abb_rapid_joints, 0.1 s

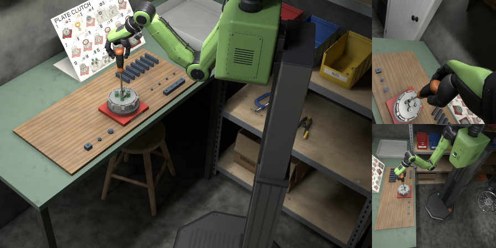R joints 20 4 120 -103 -2, 521 -187 1161, -1 -9 -100, 100 0 -1, 30, tips 13 22 124, 23 69 126, 8 65 124, -11 43 56. Torso joints 928. Base. Camera -8 1325 2317, 12 -72 -69, -98 -20 4
MoveAbsJ [19.6,4.0,119.9,-102.9,-1.9], vmax, fine, tool0;
g_MoveTo 29.8;
Set_thumb [13.0,22.3,124.1];
Set_index [23.5,68.8,125.7];
Set_middle [7.6,65.3,124.3];
Set_ring [-10.7,43.1,56.3];
Set_torso [927.6];
Set_base [0.0,0.0,0.0];

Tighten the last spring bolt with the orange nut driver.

g_MoveTo 51.5;
Set_thumb [15.0,13.3,124.1];
Set_index [23.8,80.4,125.6];
Set_middle [7.4,79.0,124.9];
Set_ring [-10.8,42.3,60.9];
